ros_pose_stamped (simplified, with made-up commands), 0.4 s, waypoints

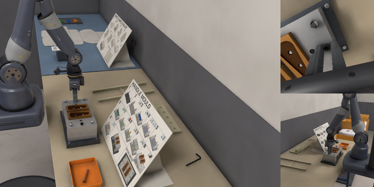R 327 18 111, 0 0 -100, 14 99 0, 17. Base. Camera 159 -1294 899, 32 81 -49, 94 -32 7
pose: {position: {x: 0.3267, y: 0.0177, z: 0.1106}, orientation: {x: 0.071, y: 0.997, z: -0.001, w: 0.001}}
gripper: {position: 0.0171}
base: {forward: 0.0000, left: 0.0000, turn_left: 0.000}

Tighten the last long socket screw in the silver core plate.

pose: {position: {x: 0.3263, y: 0.0171, z: 0.1103}, orientation: {x: 0.222, y: 0.975, z: -0.001, w: 0.001}}
gripper: {position: 0.0001}
base: {forward: 0.0001, left: 0.0001, turn_left: 0.000}
